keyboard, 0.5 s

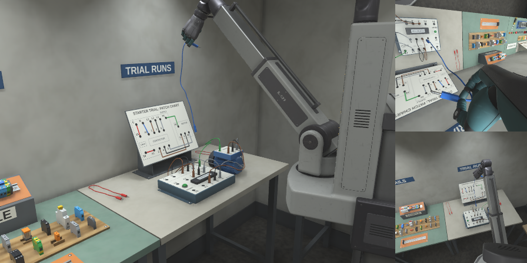R -39 -16 1556, -33 63 70, -37 60 -71, 0, tips 17 41 103, 20 52 103, 7 32 70, -8 29 64, -17 31 56. Base. Camera 667, 0 26 97, 100 1 0

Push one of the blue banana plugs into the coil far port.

> a98 f31 s107 k1 q12 l2
